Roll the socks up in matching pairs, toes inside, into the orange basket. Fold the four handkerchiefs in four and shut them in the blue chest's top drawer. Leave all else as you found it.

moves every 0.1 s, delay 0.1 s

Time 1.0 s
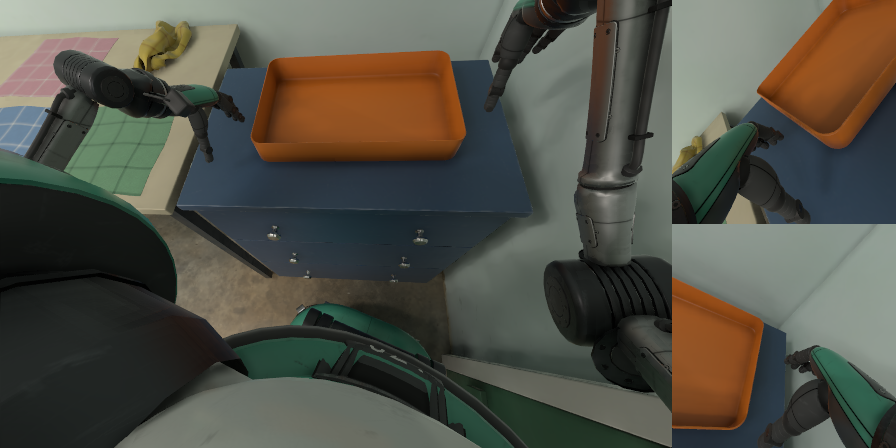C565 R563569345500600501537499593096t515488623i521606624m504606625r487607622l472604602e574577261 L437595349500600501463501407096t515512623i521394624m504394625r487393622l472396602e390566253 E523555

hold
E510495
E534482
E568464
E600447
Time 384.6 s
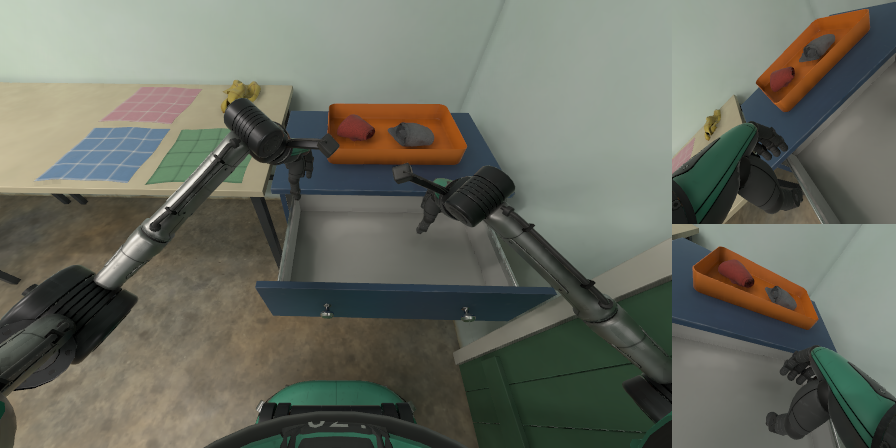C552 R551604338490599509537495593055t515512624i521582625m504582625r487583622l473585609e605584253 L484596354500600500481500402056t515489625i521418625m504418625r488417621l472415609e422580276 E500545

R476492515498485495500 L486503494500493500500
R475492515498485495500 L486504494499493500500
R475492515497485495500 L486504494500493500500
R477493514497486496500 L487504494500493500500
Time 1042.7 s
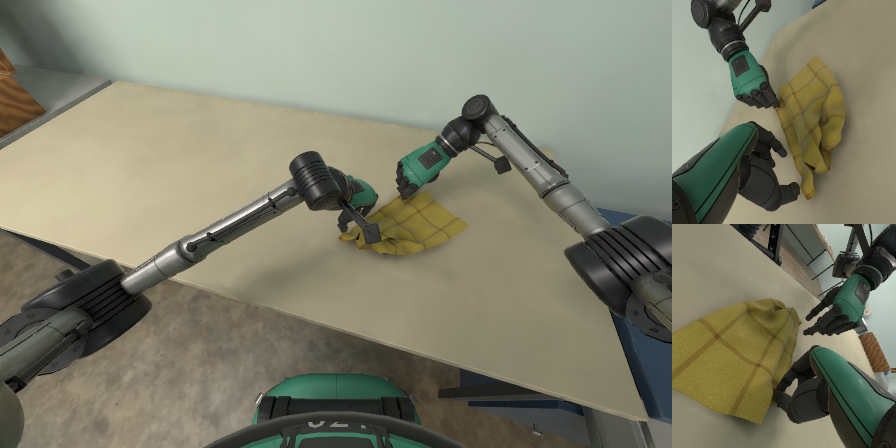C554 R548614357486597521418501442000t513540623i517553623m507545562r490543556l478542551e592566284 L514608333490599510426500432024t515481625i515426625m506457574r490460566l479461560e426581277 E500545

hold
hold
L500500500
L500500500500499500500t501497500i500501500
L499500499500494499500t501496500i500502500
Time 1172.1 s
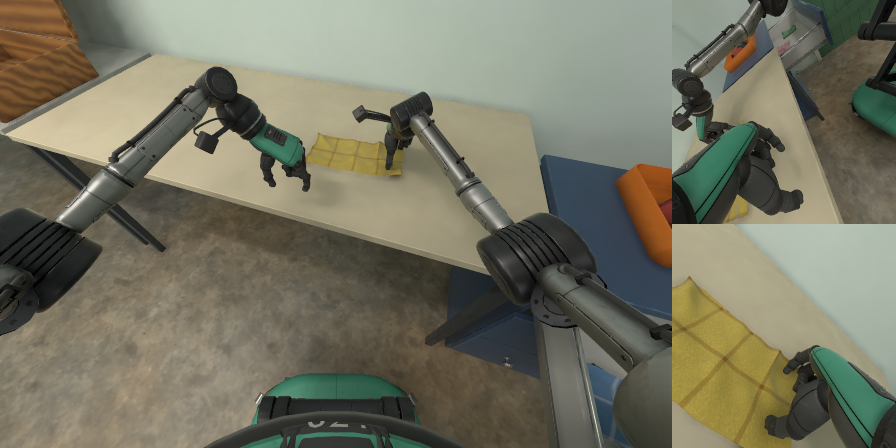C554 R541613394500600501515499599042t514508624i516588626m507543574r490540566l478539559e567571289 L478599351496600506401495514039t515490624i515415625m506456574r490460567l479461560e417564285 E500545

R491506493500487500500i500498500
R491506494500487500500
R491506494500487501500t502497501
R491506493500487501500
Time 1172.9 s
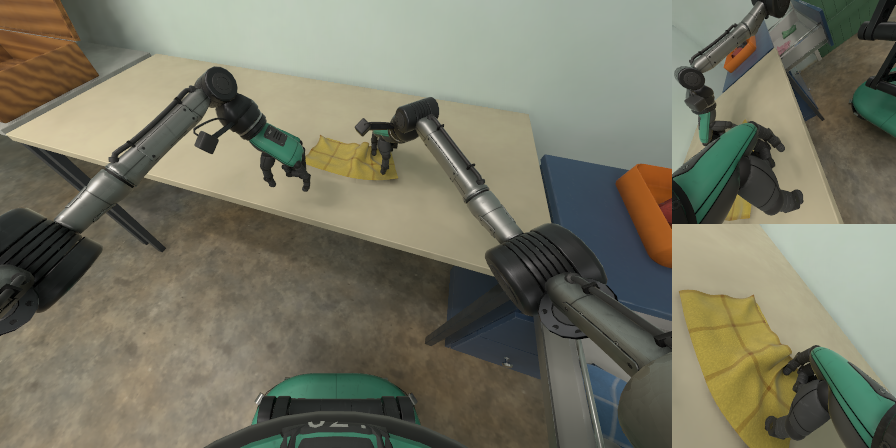C554 R533613389499600501477499597042t514507624i515586625m507543574r490540566l478539559e571574287 L478599351496600506401495514039t515490624i515415625m506456574r490460567l479461560e417564285 E500545

R491506494500487501500
R492506494500488501500
R495506496500492500500i501501500
R498506498500497500500t504499501
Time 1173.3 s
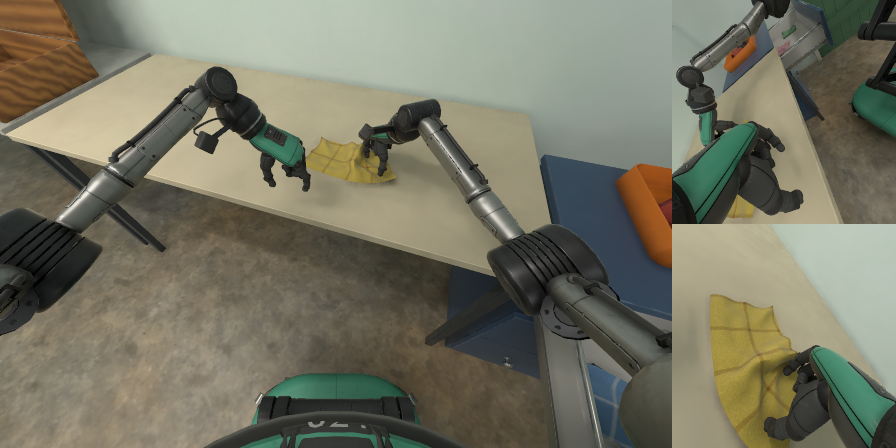C554 R529613387499600501460499592043t515506624i514586625m507543574r490540566l478539559e571574287 L478599351496600506401495514039t515490624i515415625m506456574r490460567l479461560e417564285 E500545

Rt503500501
hold
Rt502500500i500499500
Rt501506500i500493500m500500499r500500499
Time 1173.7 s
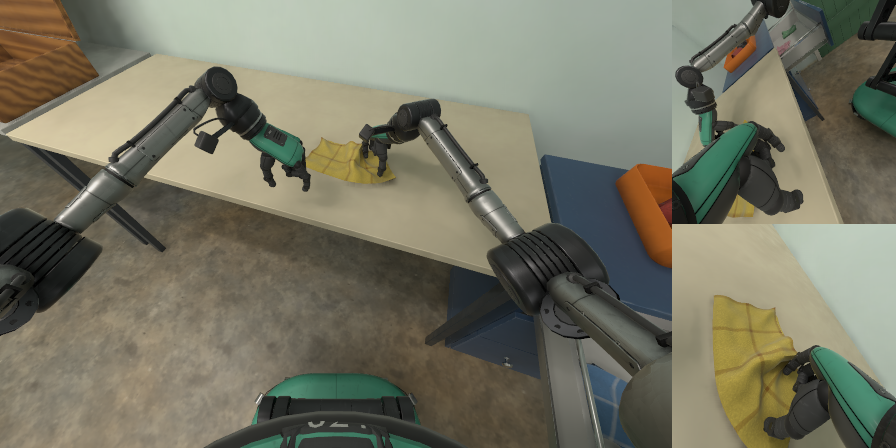C554 R529613387499600501459499591044t515506625i515586625m507543574r490540566l478539559e571574287 L478599351496600506401495514039t515490624i515415625m506456574r490460567l479461560e417564285 E500545

Rt501512500i501488500m500500497r500500497l501500497
Rt501514499i501486499
Rt501511499i500491499m500500497r500500497
Rt501509499m500500497r500500497l500500498
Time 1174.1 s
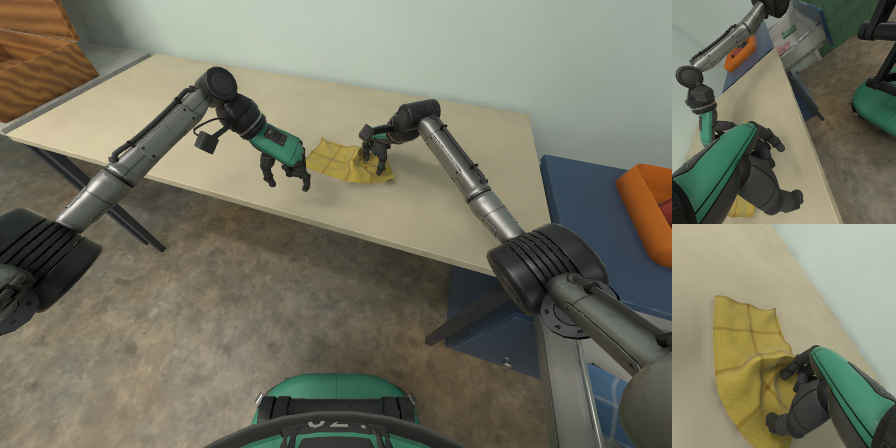C554 R529613387499600501459499591033t514511624i516576625m507543572r490540563l479539557e571574287 L478599351496600506401495514039t515490624i515415625m506456574r490460567l479461560e417564285 E500545

Rt501506500m500500497l500500498
Rt501504500m500500497r500501498l500501498
hold
R502503500m500500501r500501500l500500501
R503500500t500502501i500500501r500500502
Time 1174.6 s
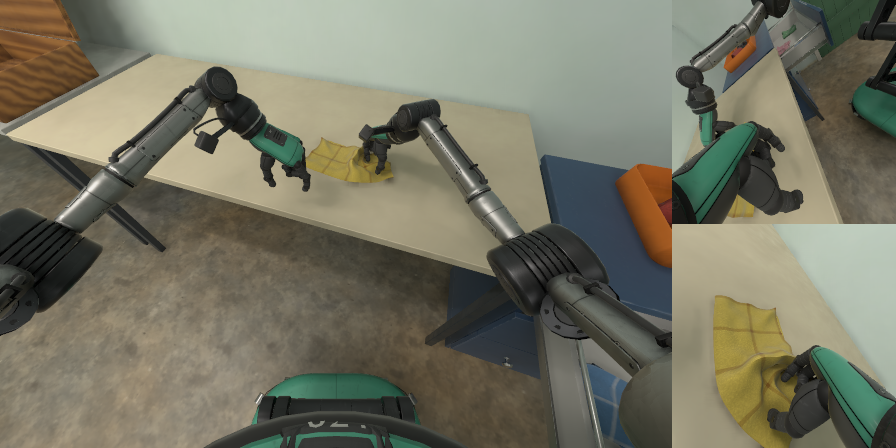C554 R529613387499600501459499591027t515516624i515572625m507543567r490540560l479540554e571574287 L478599351496600506401495514039t515490624i515415625m506456574r490460567l479461560e417564285 E500545

R503495500m500500503l500499502
R503492500t500501500r500500502l501500502
R502489500t500502500i500499500m500500502r500500502
R502489500t500501500i500503500m499500504r500500502l500500502
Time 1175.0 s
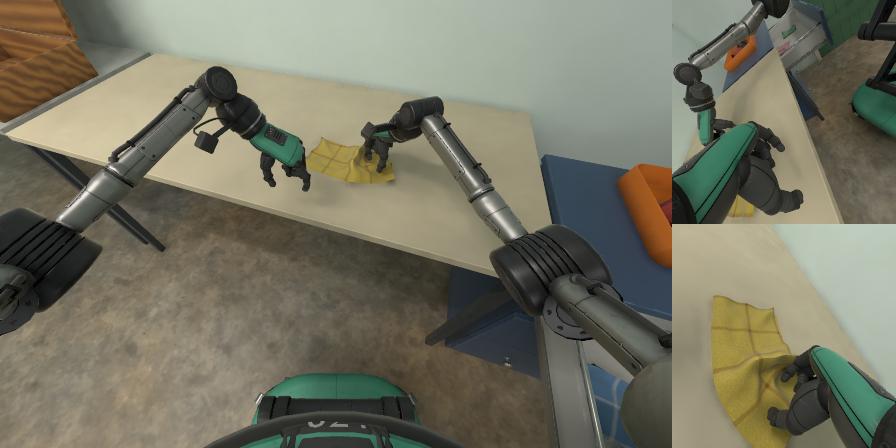C554 R530612386499600500459499591025t515518625i515572625m507543570r490540562l478540556e572574286 L478599351496600506401495514039t515490624i515415625m506456574r490460567l479461560e417564284 E500545

R506486495500502500500t500495500i500507500r500500502
R511480487500506500500t500490500i500512500m500500502r500500502l500500502
R515476482499508500500i500509500m500500501
R516474480499508499500t500500499i500501500l500500501
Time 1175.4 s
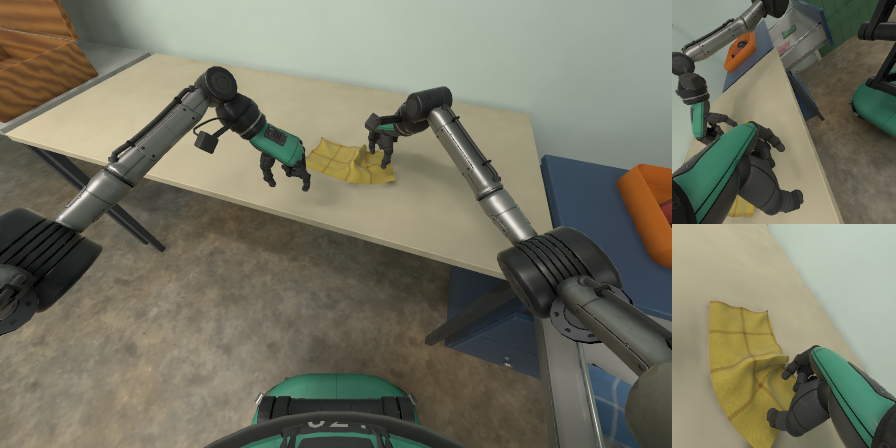C554 R532607385499600501461499592029t515516624i515577626m506543574r490540564l478540558e576575285 L478599351496600506401495514039t515490624i515415625m506456574r490460567l479461560e417564284 E500545

R516478476499508499500t500503500i500496500
R516485470499508500500
R516490465499508500500
R516491463499508500500
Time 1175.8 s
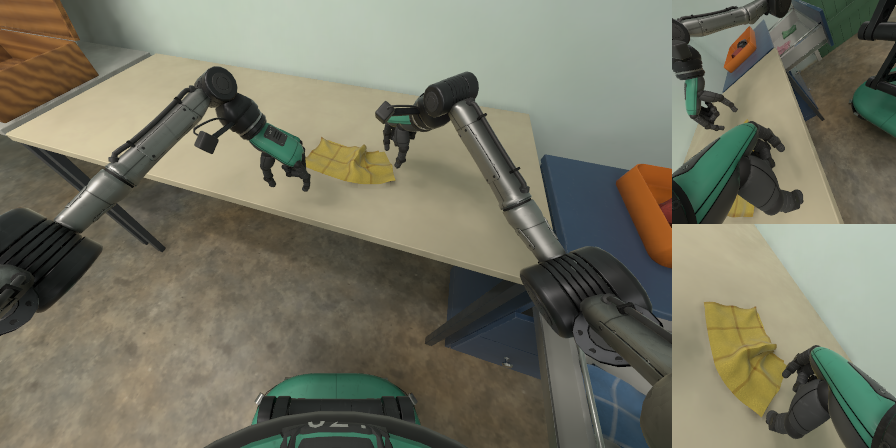C554 R540597374499600501474499597033t515514624i515580626m506543574r490540565l478540559e584578279 L478599351496600506401495514039t515490624i515415625m506456574r490460567l479461560e417564284 E500545

R516491463499507500500
R515491463499507500500
R516491464499508499500
R516491464498508499500
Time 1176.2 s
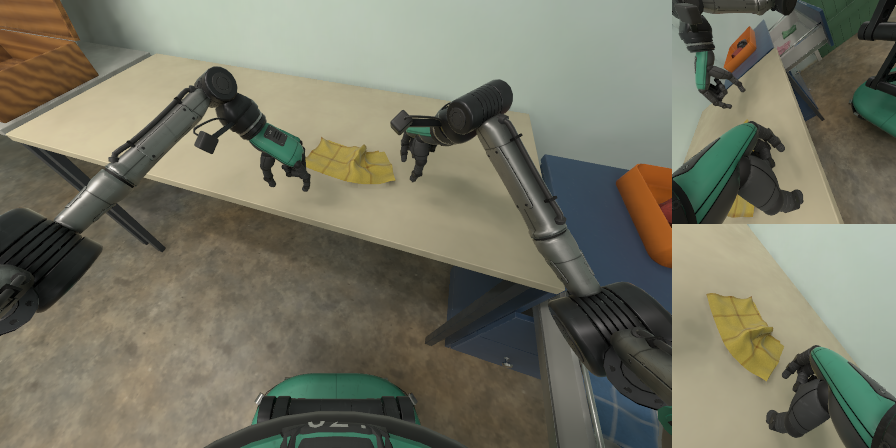C554 R546593358499600501485499599032t515514624i515579626m506543574r490540565l478540559e592583269 L478599351496600506401495514039t515490624i515415625m506456574r490460567l479461560e417564284 E500545

R512494473498506500500
R505497487
hold
R500500500
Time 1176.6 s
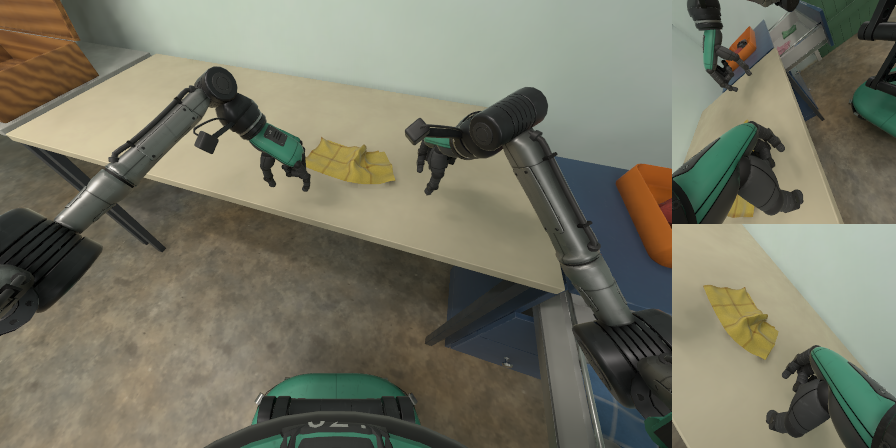C554 R551591348499600500494499600032t515514624i515579626m506543574r490540565l478540559e597584263 L478599351496600506401495514039t515490624i515415625m506456574r490460567l479461560e417564284 E500545

R500500500
B502500499
B508501496
B516501492
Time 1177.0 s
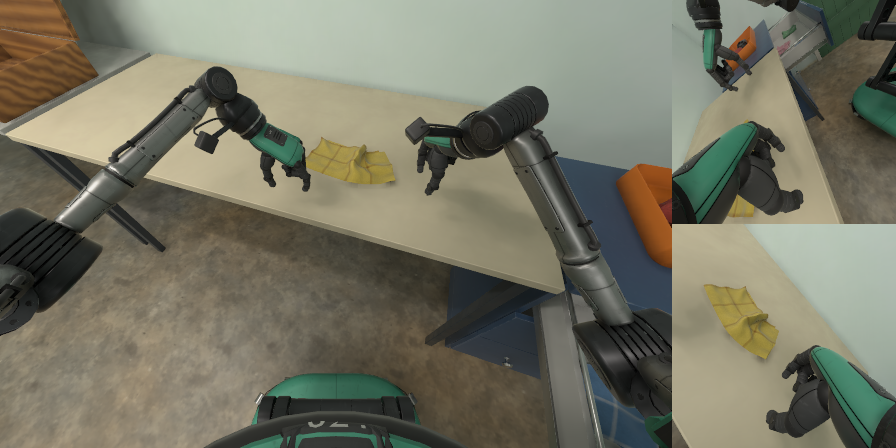C554 R551591347499600500494500600032t515514624i515579626m506543574r490540565l478540559e597584263 L478599351496600506401495514039t515490624i515415625m506456574r490460567l479461560e417564285 E500545

B523501489
B528502486
B532502483
B535502482
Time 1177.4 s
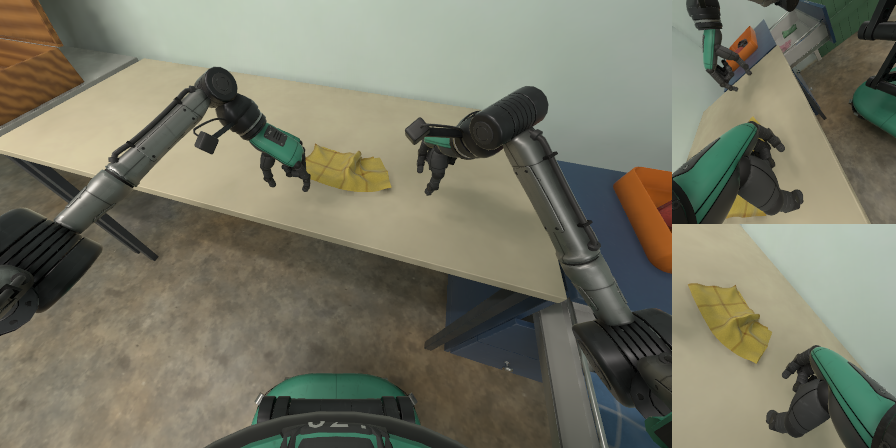C554 R551591347499600500494500600032t515514624i515579626m506543574r490540565l478540559e597584263 L478599351496600506401495514039t515490624i515415625m506456574r490460567l479461560e417564284 E500545

B535502483
B533502483
B530501485
B524501488
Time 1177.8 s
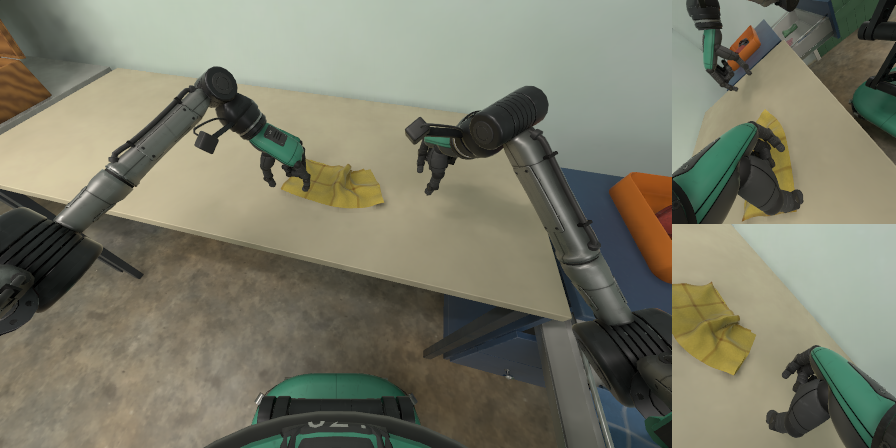C554 R551591347499600499494501600032t515514624i515579626m506543574r490540565l478540559e597584263 L478599351496600505401495514039t515490624i515415625m506456574r490460567l479461560e417564284 E500545

B517501491
B509501495
hold
hold
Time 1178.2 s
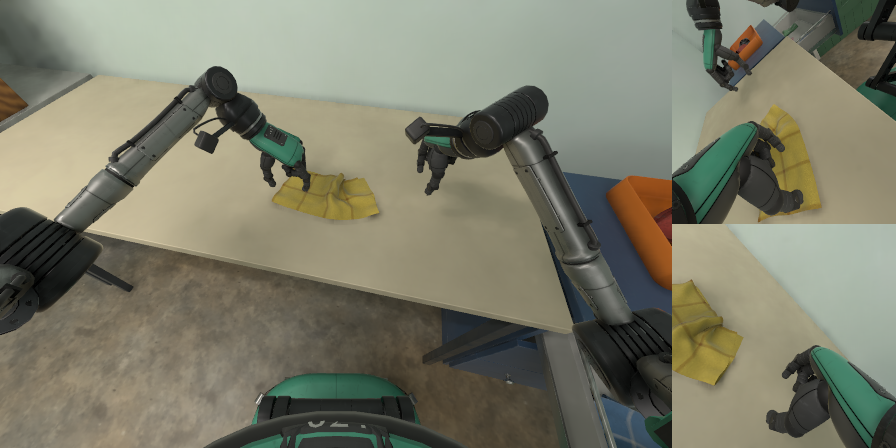C554 R551591347499600499494501600032t515514624i515579626m506543574r490540565l478540559e597584262 L478599351496600505401495514039t515490624i515415625m506456574r490460567l479461560e417564284 E500545

hold
hold
L501500501i500501500
L509500502499502499500t500499500i500503500r500500499
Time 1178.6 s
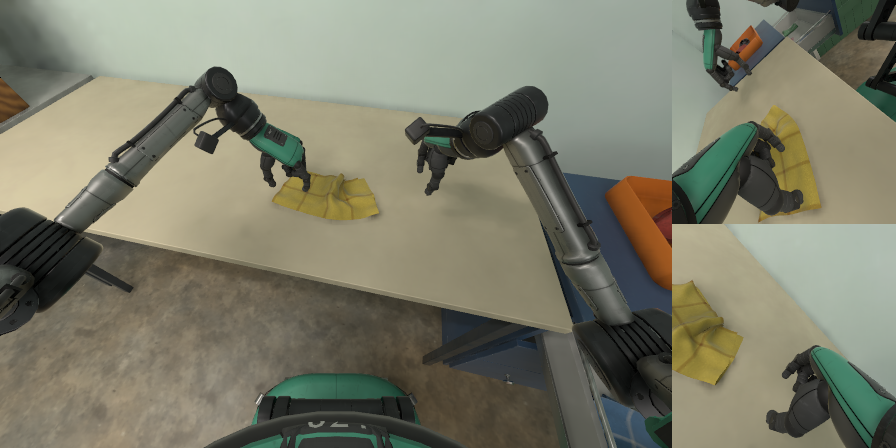C554 R551591347499600500494500600032t515514624i515579626m506543574r490540565l478540559e597584263 L478599351496600506401495514039t515490624i515415625m506456574r490460567l479461560e417564284 E500545

L517500504498503499500t500491500i500509500m500500499r500500498l500500499
L521500506498504499500t500499500i500502500m500500501r500500499l500499500
L522500506498504498500t501491499i501509499m500500499r500500499l500499499
L522500506498504498500t500502500i500497500m500500501r500500501l500500501
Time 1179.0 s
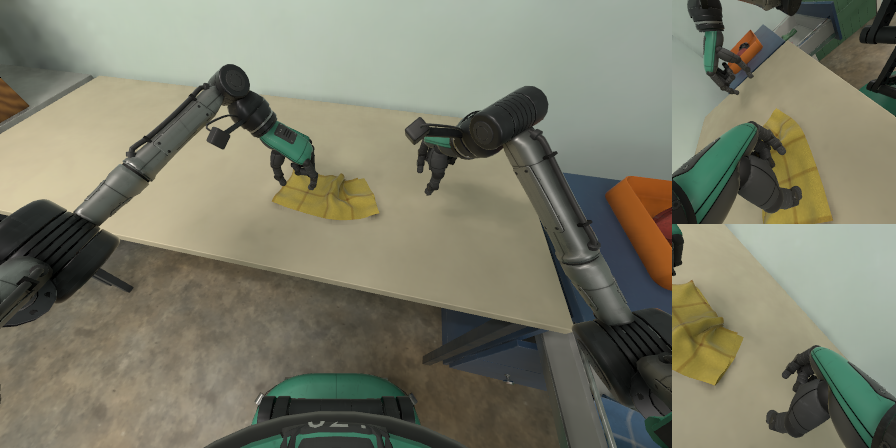C554 R551591347499600500494500600032t515514624i515579626m506543574r490540565l478540559e597584263 L484600353497600503402497518031t515486625i515421625m506456574r490460565l479461559e422563288 E500545

L521500506498504498500
L521500506499504499500
L520501506499503499500t500501500i500499500
L516506505i500501500
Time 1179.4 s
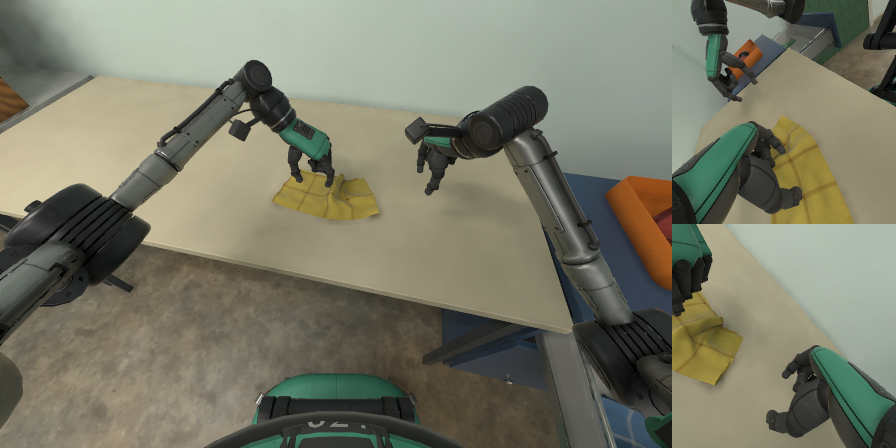C554 R551591347499600500494500600032t515514624i515579626m506543574r490540565l478540559e597584263 L493600355500600500403500524034t515487625i515419625m506456574r490460566l479461560e432562292 E500545

L511511503
L509515502
L508514501
L505509501
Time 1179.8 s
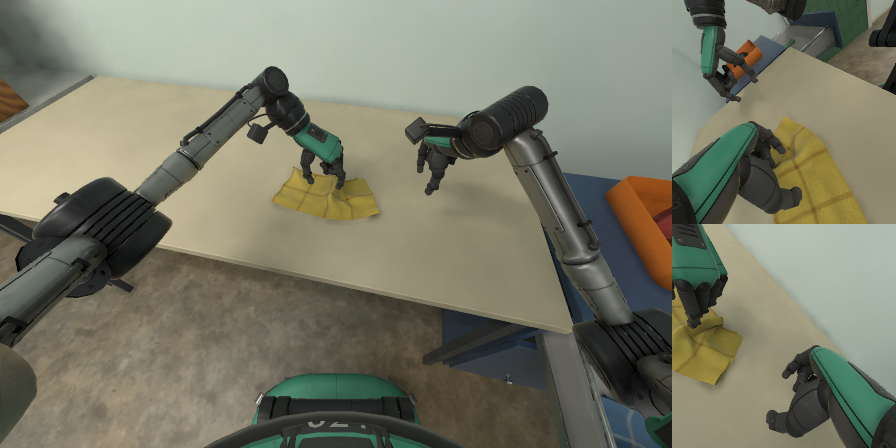C554 R551591347499600500494500600032t515514624i515579626m506543574r490540565l478540559e597584263 L499604357500600499403500525033t515487624i515420625m506456575r490460566l479461560e438561294 E500545

hold
hold
hold
L500504499
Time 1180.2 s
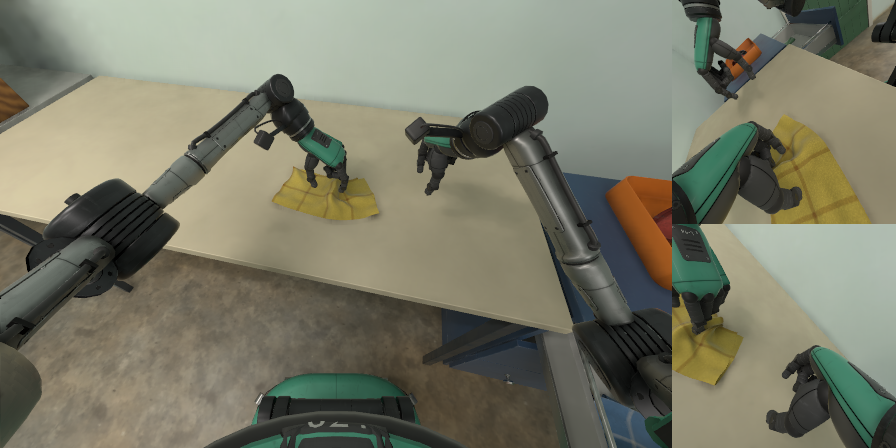C554 R551591347499600500494500600032t515514624i515579626m506543574r490540565l478540559e597584263 L500606357500600500403500525033t515487624i515420625m506456575r490460566l479461560e439562294 E500545

L499508498500500499500
L499511498
L499510499
L500511498500501500500
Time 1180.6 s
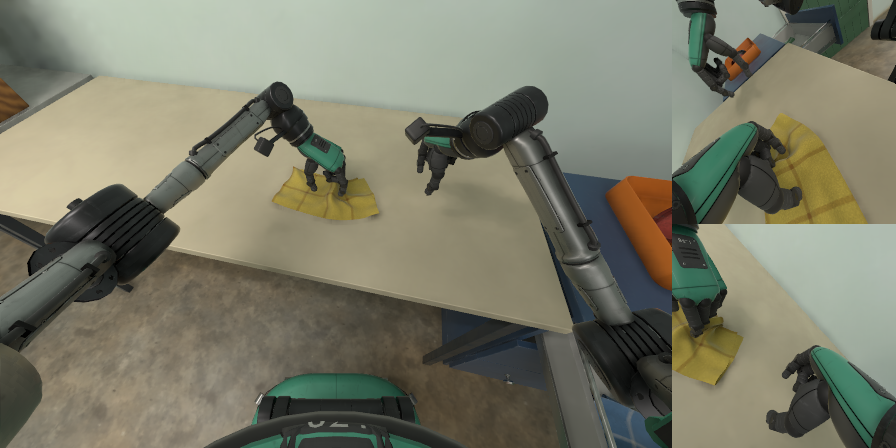C554 R551591347499600500494500600032t515514624i515579626m506543574r490540565l478540559e597584263 L500610357501600500403501525033t515487624i515420625m506456575r490460566l479461560e439563293 E500545

L500510498
L500506499
hold
hold
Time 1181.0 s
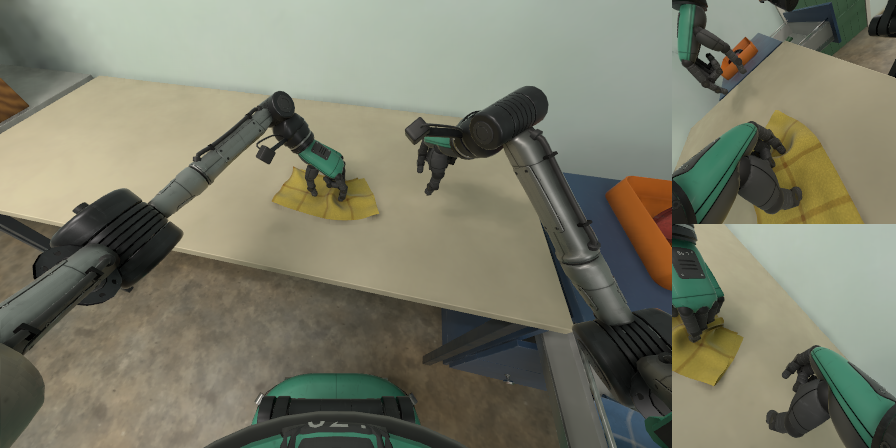C554 R551591347499600500494500600032t515514624i515579626m506543574r490540565l478540559e597584263 L500613356501600500403501526033t515487624i515420625m506456575r490460566l479461560e440565292 E500545

hold
L500501500
L500503500
L500505500
L499505500
L499506499
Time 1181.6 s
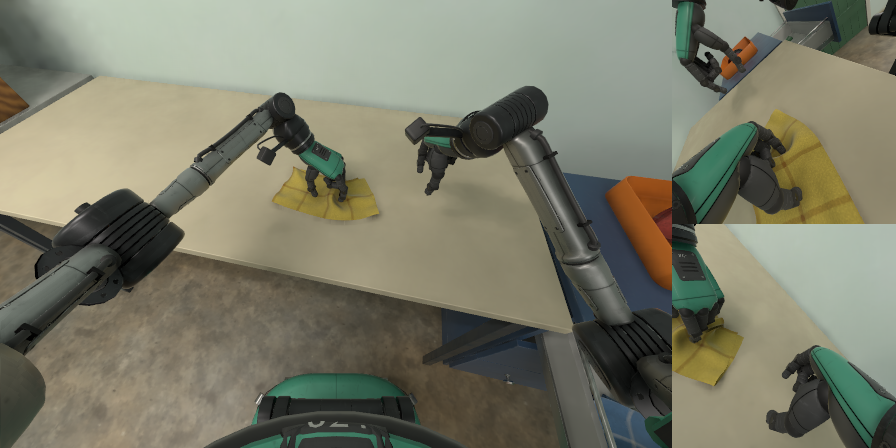C554 R551591347499600500494500600032t515514624i515579626m506543574r490540565l478540559e597584263 L500614357501600500403501526034t515487624i515420625m506456575r490460566l479461560e440565293 E500545

hold
L499506500
Lt500499500
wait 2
Lt500498500i500501500
Lt500488499i501511499m500500498r500500498l500500498
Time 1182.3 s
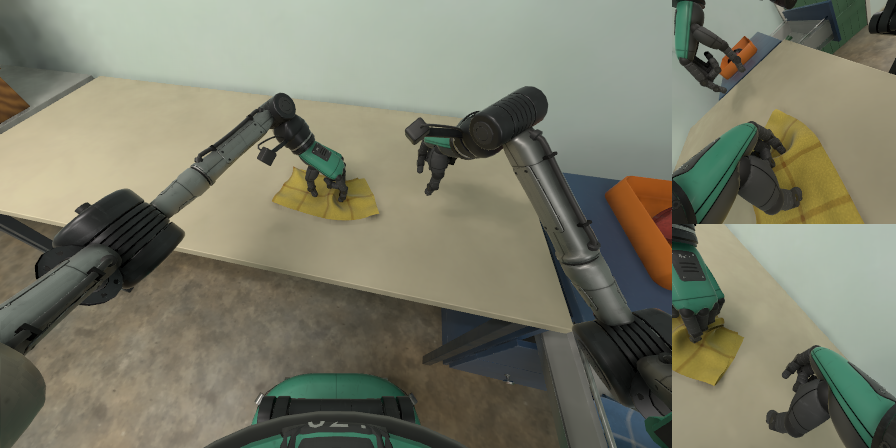C554 R551591347499600500494500600032t515514624i515579626m506543574r490540565l478540559e597584263 L500614357501600500403501526034t515487624i515420625m506456575r490460566l479461560e440565293 E500545

Lt501477496i502522496m500500497r500500497
Lt502470494i503528494m500500497r500500497l501500497
Lt502476494i502520494m500500497r500500497
L500504499t501491499i501507499m500500497r500500497l501499497
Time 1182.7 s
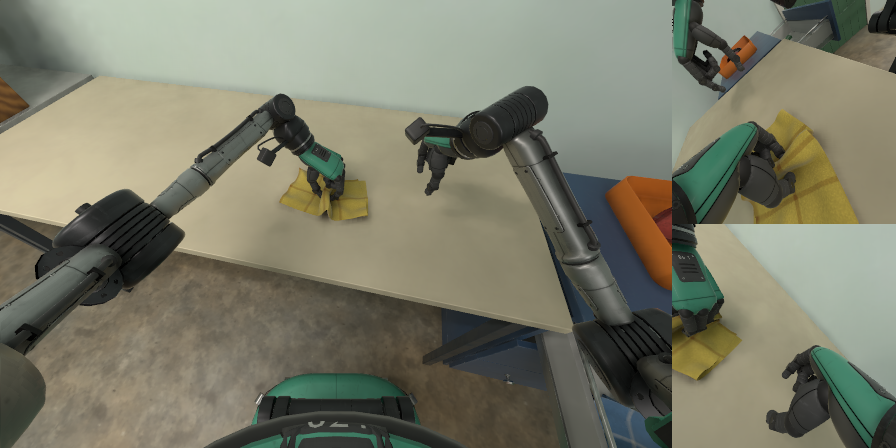C554 R551591347499600500494500600032t515514624i515579626m506543574r490540565l478540559e597584263 L500615357501600500403501526000t516463620i517445621m506456571r490460563l479461557e440565292 E500545

L500503499t500500502i499499502m500500497r500500497
L500504499t500503502i499497502m500500497r500500497l500500498
L500506499t500504502i499496502m500500497r500500497l500500498
Li499496502m500500497r500499498l500500498
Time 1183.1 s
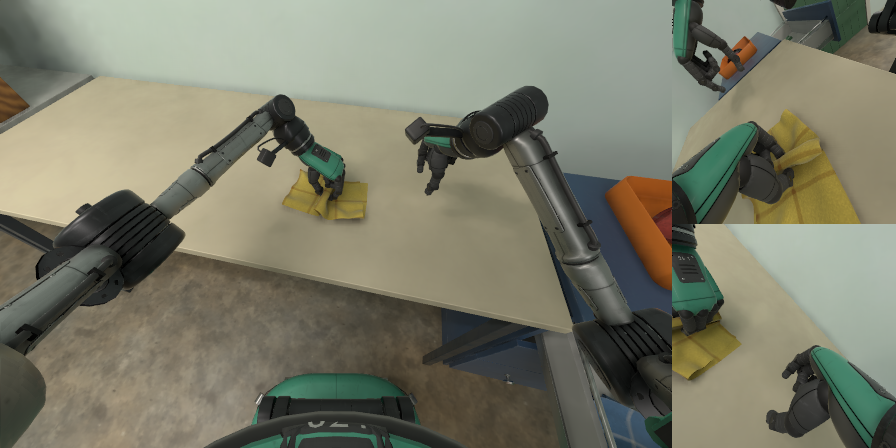C554 R551590347499600500494500600032t515514624i515579626m506543574r490540565l478540559e597584263 L500615357501600500403501526000t516462621i517445622m506456567r490460560l479460554e440565293 E500545

Lt500505502i499495502m500500499
Lt499510503i498490503m500500502r500500503l500500502
Lt499514503i498485503m500502505l500501503
Lt499516503i498484503m500500507r499500507
L498507500t500516503i499485503r499499504l500500502
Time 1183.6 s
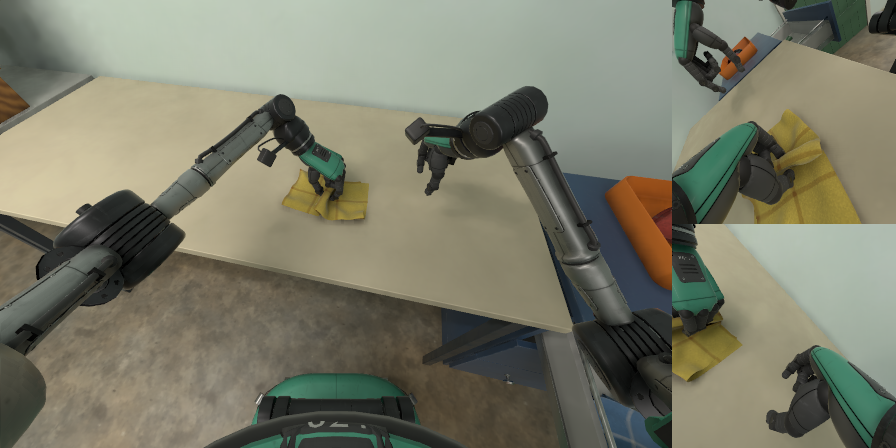C554 R551591347499600500494500600032t515514624i515579626m506543574r490540565l478540559e597584263 L500615357502600500403501526001t515465622i516441623m507457568r491460561l479461555e440565293 E500545

L498507500t500515502i499486502m500499503r500499503l500500502
L498507500t500513502i499488502r500500502
Lt500512501i499489501l500500502
L498507500l501500502
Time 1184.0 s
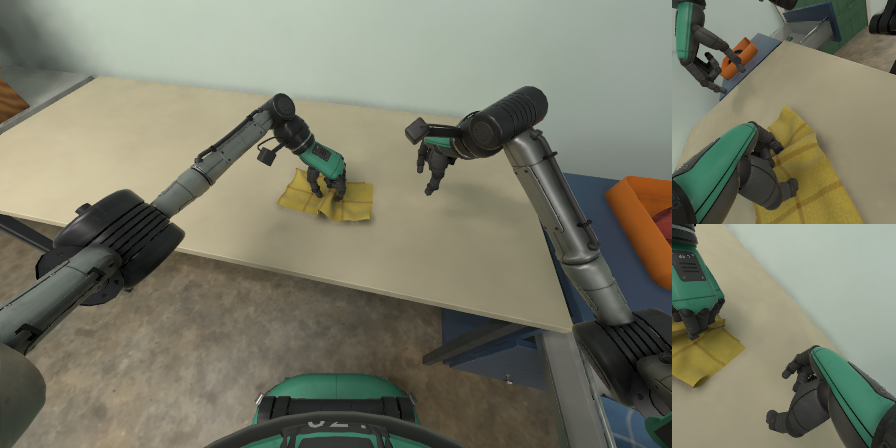C554 R551591347499600500494500600032t515514624i515579626m506543574r490540565l478540559e597584263 L500614357502600500403502526019t515477624i515429625m507456574r490459565l478461557e440565293 E500545

L498507500
L498506500t501500500i501500500
Lt501487498i501512498m500500499r500500498l500500499
Lt502476495i503523495m500500497r500500497l500500498
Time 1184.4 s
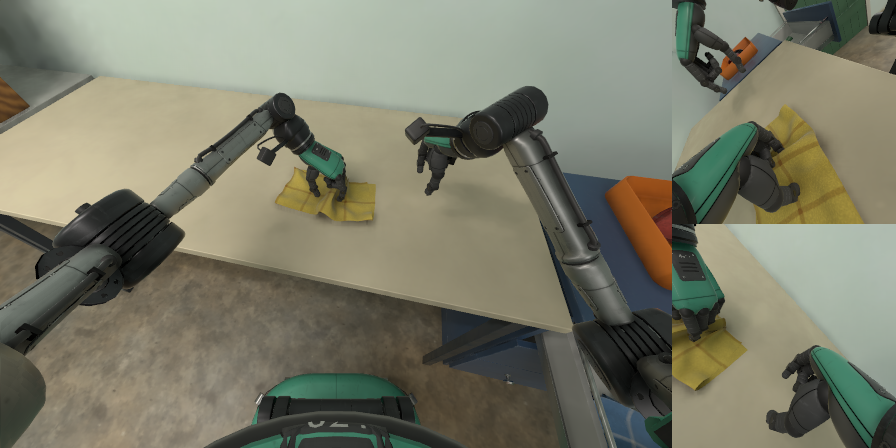C554 R551591347499600500494500600032t515514624i515579626m506543574r490540565l478540559e597584263 L500614357502600500403502526026t515481624i515424626m507456574r490460566l479461559e440565293 E500545

Lt503471492i504528492r500500497l501500497
Lt503478493i503521493m500500497r500500497
L500503499t501487496m500500497r500500497l501499498
L500504499t501489496i501511496m500500497r500500497l500500498
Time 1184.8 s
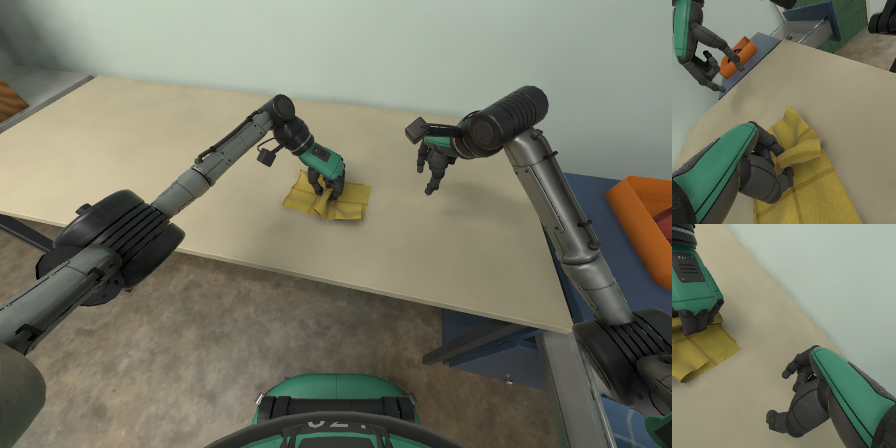C554 R551591347499600500494500600032t515514624i515579626m506543574r490540565l478540559e597584263 L500615357501600500403501526000t516460620i518445621m507456570r490460563l479461556e440565292 E500545

L500505499t500491498i500508498m500500497r500500497l500500498
L500506500t500496500i500504500m500500497r500500497l500500498
Lt500499501i500501501m500500497r500499497l500499498
Li500501501m500500497l500499498
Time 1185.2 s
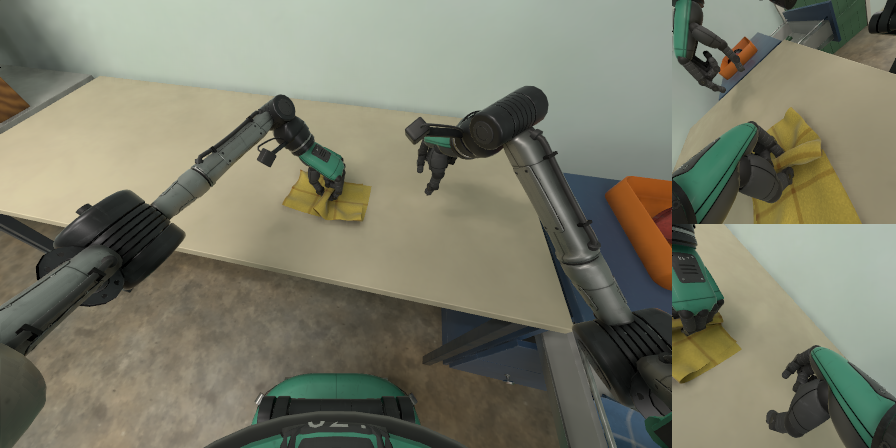C554 R551590347499600500494500600032t515514624i515579626m506543574r490540565l478540559e597584263 L500615357502600500403501526000t516460621i517445622m507456567r490460560l479461554e440565293 E500545

L499507500t500501501i499499501m500499498
Lt499502501i499497501m500499500r500498499l500499500
Lt499502501i499496501m500500502r500499501l500500501
L499507500t499503502i499496502m500500503r500500502l500500502
Lt499504502i499495502m500501504r500501503l501501503
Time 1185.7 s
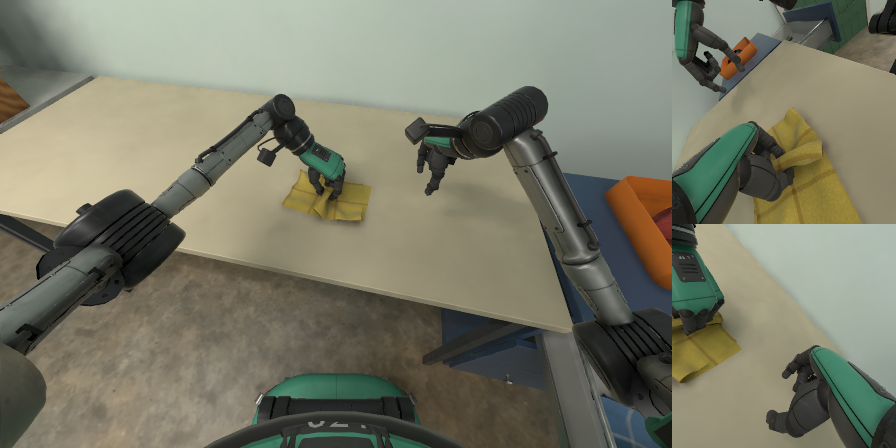C554 R551590347499600500494500600032t515514624i515579626m506543574r490540565l478540559e597584263 L500615357502600500403502526000t516461622i517445623m507456565r490458557l478459552e440565293 E500545

Lm499500504r500501503l501501503
Li499496501r500500503
Lm500500502l500500502
Lt500501501i500499501m500500502r500500502
L499506500t500493498i501507498m500500501r499500500
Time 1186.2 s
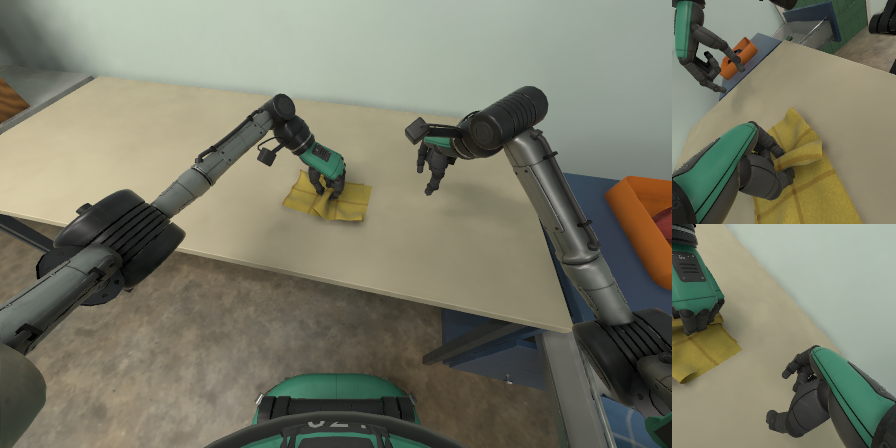C554 R551590347499600500494500600032t515514624i515579626m506543574r490540565l478540559e597584263 L500614357502600500403501526000t516461623i516444624m506456570r490459562l479460556e440565293 E500545

L499505500t501484493i503516493m500500498r500500498l500500498
Lt502478490i504521490m500500497r500500497
L498504500i504521490m500500497l501499498
Lm500500497r500500497l501499498
Lm500500497l500499498
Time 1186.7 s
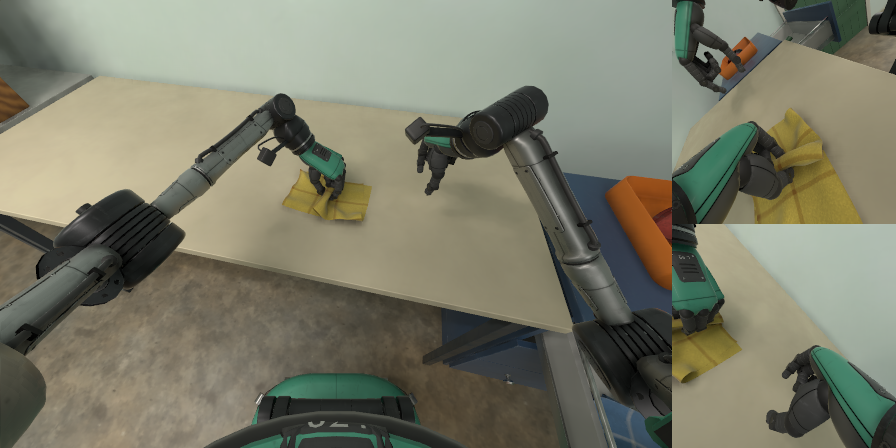C554 R551590347499600500494500600032t515514624i515579626m506543574r490540565l478540559e597584263 L500614357501600500403501526000t516460623i516445623m506456568r490459560l479460555e440565292 E500545

Lm500500497r500499497l500500498
Lm500500497l500499498
Lm500499498
Lr499499499l500499499
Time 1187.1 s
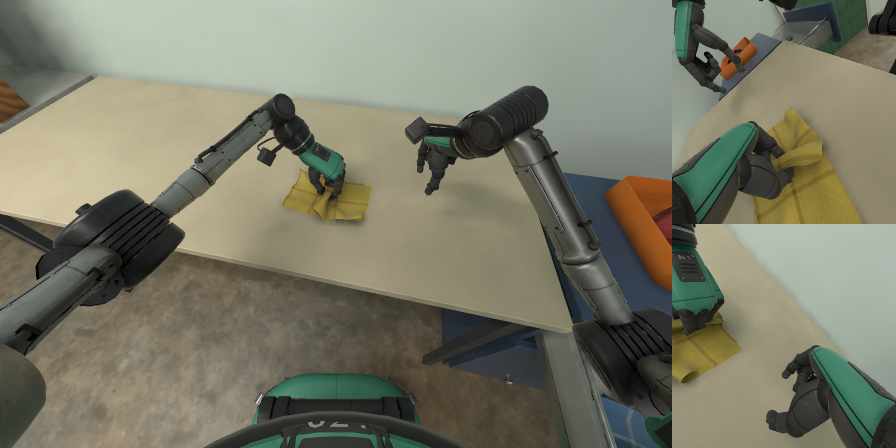C554 R551590347499600500494500600032t515514624i515579626m506543574r490540565l478540559e597584263 L500614357502600500403502526000t516460623i516445623m506456565r490458557l479459552e440565292 E500545

L499502500
L499497500
L499491500
L499485500t502478490i504522490
L500483500
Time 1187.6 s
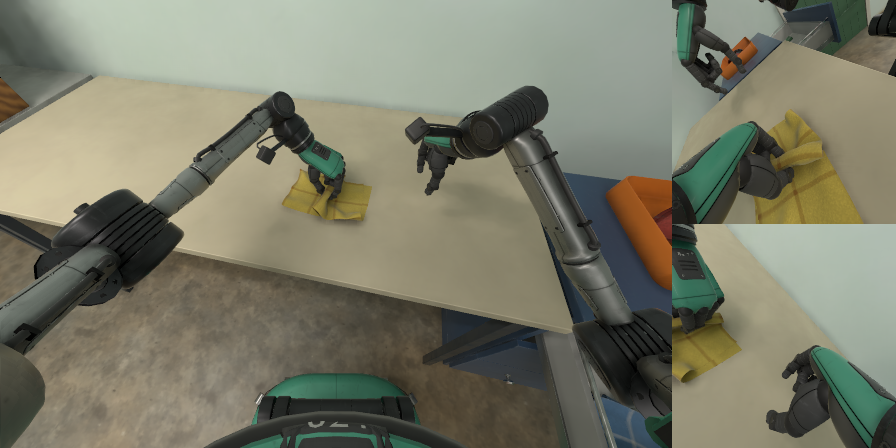C554 R551591347499600499494500600032t515514624i515579626m506543574r490540565l478540559e597584263 L500613356501600500403501526000t516460623i516445624m507455563r490457556l478458551e440565292 E500545

L500484500t502477490
L500485500t502476489i504522489
L500485500
L500484500500499501500
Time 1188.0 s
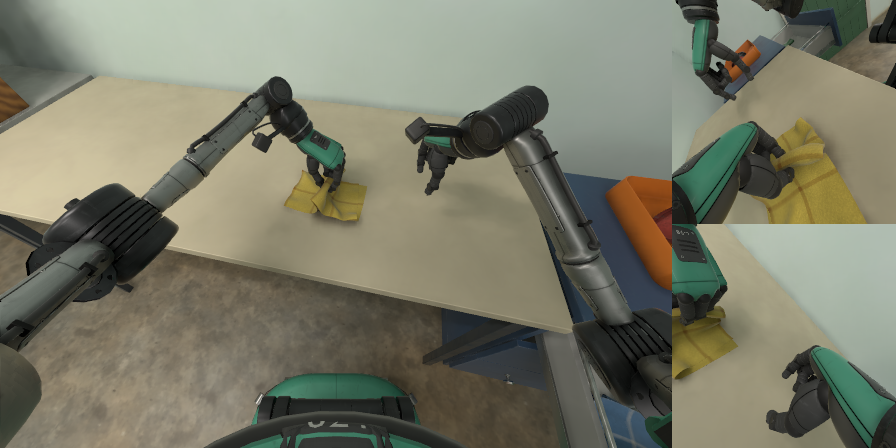C554 R551590347499600500494500600032t515514624i515579626m506543574r490540565l478540559e597584263 L500606357501600500403501526000t516460623i517446624m507455563r490457556l478458551e439563293 E500545

L500484499
L500486499
L500492500
hold
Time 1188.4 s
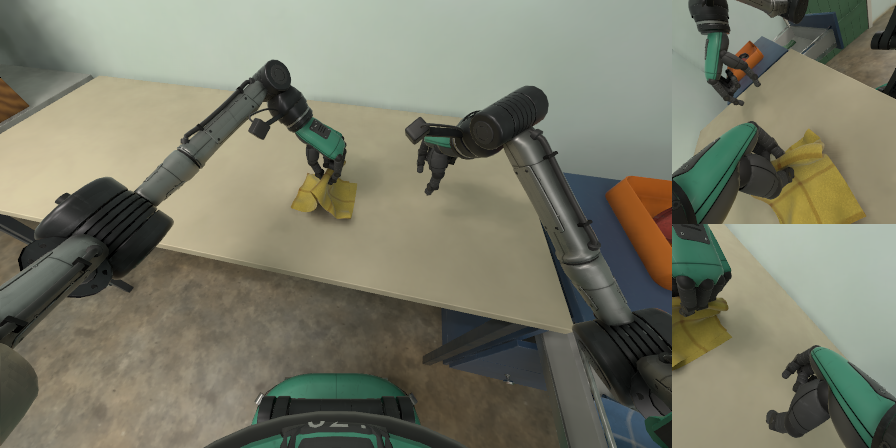C554 R551591347499600500494500600032t515514624i515579626m506543574r490540565l478540559e597584263 L500600356500600500403500525000t516460623i516446624m507455563r490457556l478458551e438561294 E500545

hold
hold
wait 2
L500494499
L500487498
